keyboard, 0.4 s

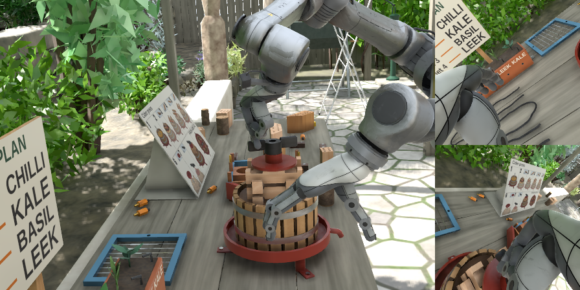R 62 336 1091, 1 100 0, -40 0 92, 0, tips 22 47 87, 20 42 130, 7 47 80, -11 43 72. L 138 400 780, -3 100 1, 99 3 -13, 104, tips 7 27 126, 25 -129 125, 7 -129 125, -12 -129 121. Base. Camera 602, -2 29 96, 100 7 0

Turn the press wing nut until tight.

R> d12 w39
